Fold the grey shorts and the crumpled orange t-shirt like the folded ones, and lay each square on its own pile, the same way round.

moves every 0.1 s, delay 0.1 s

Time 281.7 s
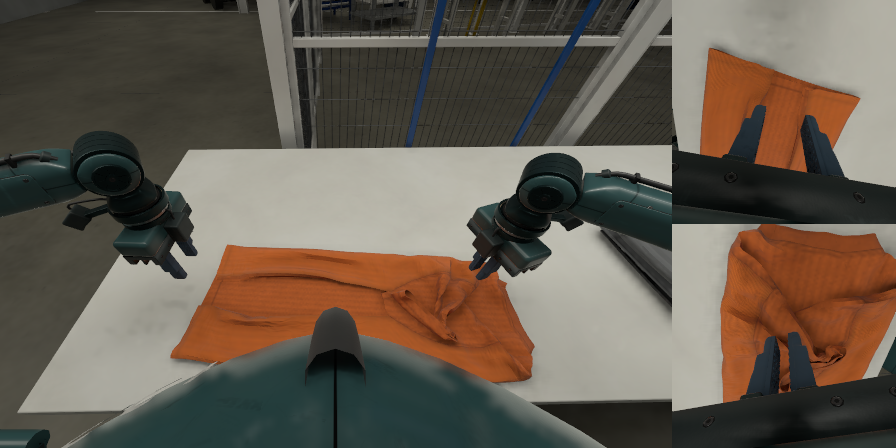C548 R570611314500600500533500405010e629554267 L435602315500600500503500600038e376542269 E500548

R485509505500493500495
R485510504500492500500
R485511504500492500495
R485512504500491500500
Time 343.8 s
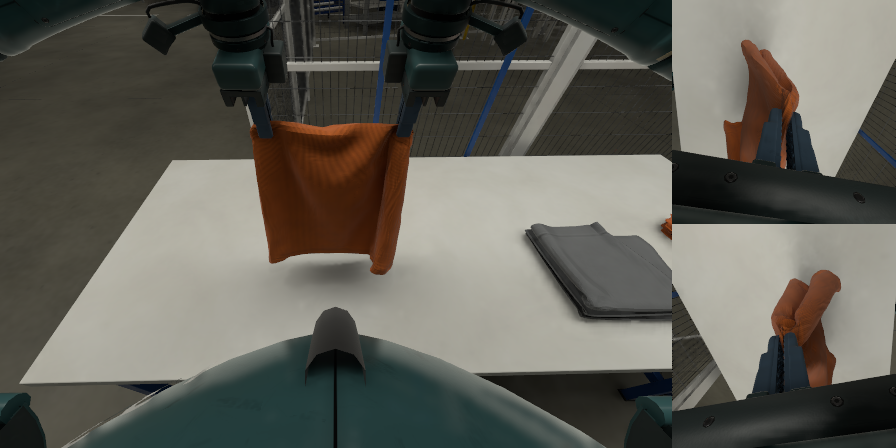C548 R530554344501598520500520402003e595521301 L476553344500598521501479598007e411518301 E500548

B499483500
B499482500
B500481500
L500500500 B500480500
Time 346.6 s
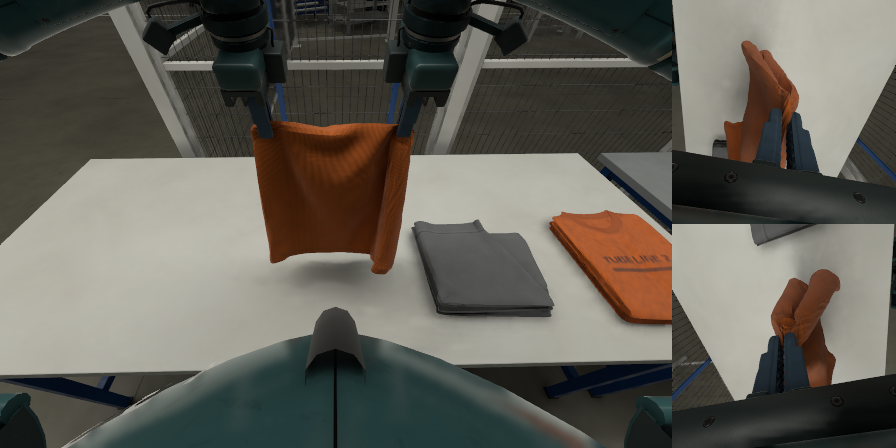C548 R530554344501598520500520402003e597521301 L476553344500598521501479598007e413518301 E500548

B499461500
B499461500
B499460500
B499459500
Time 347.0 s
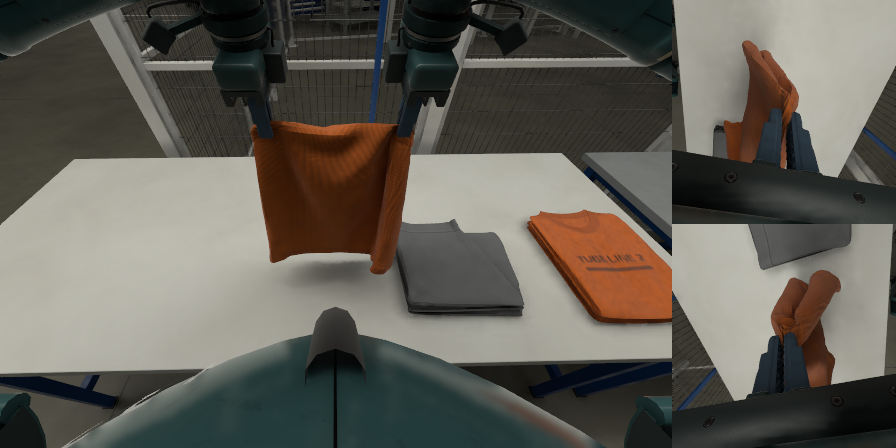C548 R530554344500598520500520402003e594521301 L476553344500598521501479598007e411518301 E500548

B498460500
B498460500
B499460500
B499459500
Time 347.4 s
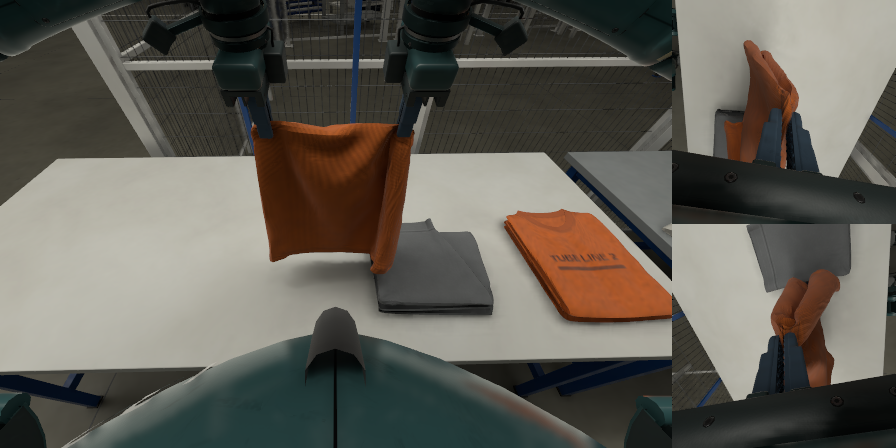C548 R530554344500598520500520402003e596521301 L476553344500598521501479598007e413518301 E500548

B499459500
B499459500
B499460501
B499460501
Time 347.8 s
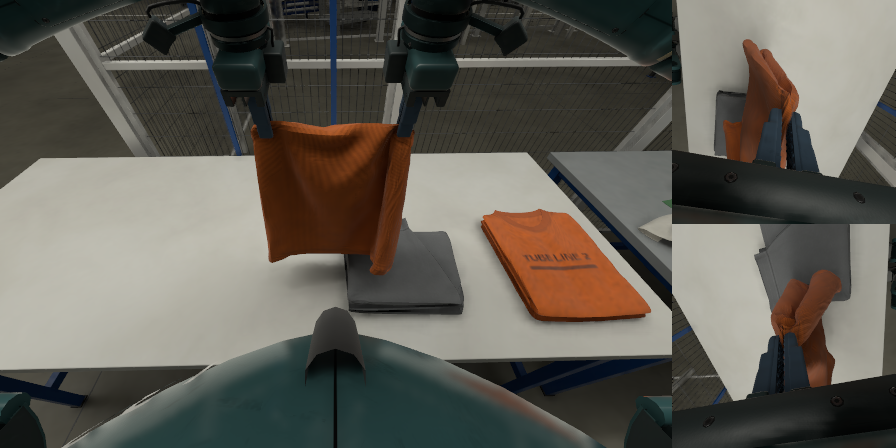C548 R530554344501598520500520402003e594521301 L476553344500598521501479598007e411518301 E500548

B499459500
B499459499
B499460500
B498460500
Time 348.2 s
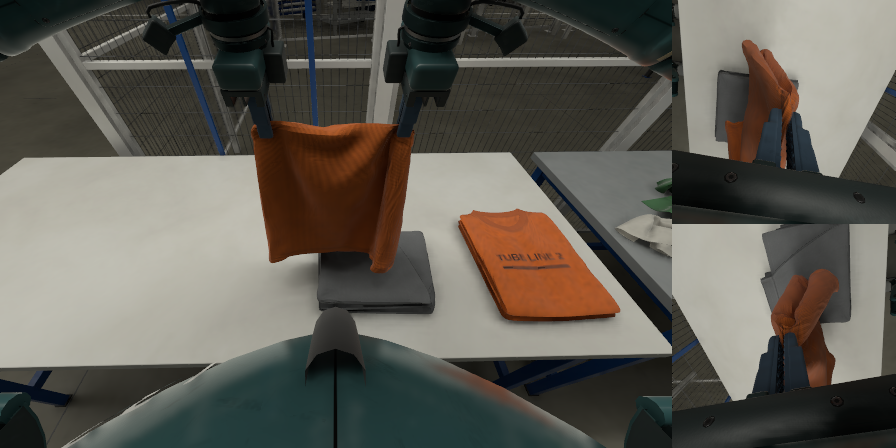C548 R530554344501598520500520402003e594521301 L476553344500598521501479598007e411518301 E500548

B498460500
B499460500
B499461500
B499462500
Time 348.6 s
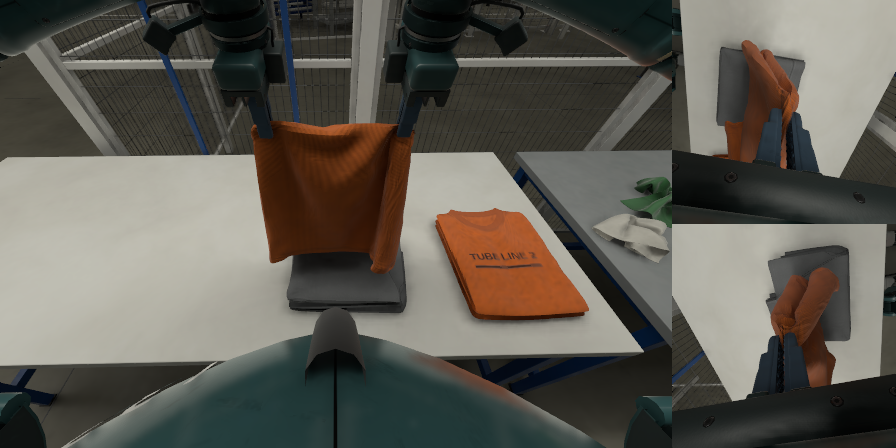C548 R530554344501598520500520402003e595521301 L476553344500598521501479598007e411518301 E500548

B499462500
B499462500
B499462500
B499462500
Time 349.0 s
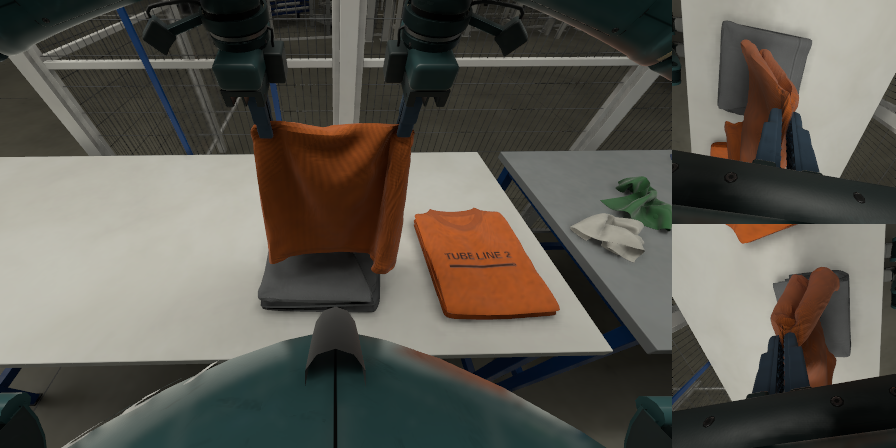C548 R530554344501598520500520402003e597521301 L476553344500598521501479598007e413518301 E500548

B499463500
B499464500
B499465500
B499465500
